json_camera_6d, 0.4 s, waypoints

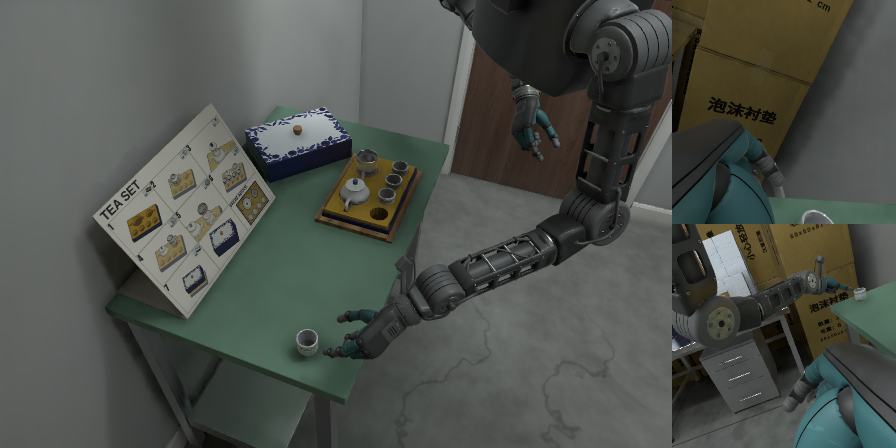R 518 -182 1284, 55 84 3, -73 50 -47, 39, tips 15 10 124, 15 84 126, 6 44 74, -10 40 66. L 0 218 1028, -78 18 60, 35 -68 65, 42, tips 15 -8 125, 15 -86 125, 6 -43 75, -10 -40 66. Base. Camera 970, 0 -70 -72
{"right": {"position": [0.518, -0.182, 1.284], "rotation": [0.411, -0.237, -0.881, -0.729, 0.495, -0.473], "gripper": 0.039, "thumb": [0.015, 0.010, 0.124], "index": [0.015, 0.084, 0.126], "middle": [0.006, 0.044, 0.074], "ring": [-0.010, 0.040, 0.066]}, "left": {"position": [0.000, 0.218, 1.028], "rotation": [-0.526, -0.712, -0.466, 0.347, -0.680, 0.646], "gripper": 0.042, "thumb": [0.015, -0.008, 0.125], "index": [0.015, -0.086, 0.125], "middle": [0.006, -0.043, 0.075], "ring": [-0.010, -0.040, 0.066]}, "base": [0.000, 0.000, 0.000]}

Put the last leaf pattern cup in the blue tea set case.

{"right": {"position": [0.518, -0.182, 1.284], "rotation": [0.410, -0.237, -0.881, -0.728, 0.496, -0.473], "gripper": 0.039, "thumb": [0.015, 0.010, 0.124], "index": [0.015, 0.084, 0.126], "middle": [0.006, 0.044, 0.074], "ring": [-0.010, 0.040, 0.065]}, "left": {"position": [-0.025, 0.227, 1.043], "rotation": [-0.528, -0.707, -0.470, 0.333, -0.682, 0.651], "gripper": 0.042, "thumb": [0.015, -0.007, 0.125], "index": [0.015, -0.086, 0.125], "middle": [0.006, -0.043, 0.075], "ring": [-0.010, -0.040, 0.066]}, "base": [0.000, 0.000, 0.000]}
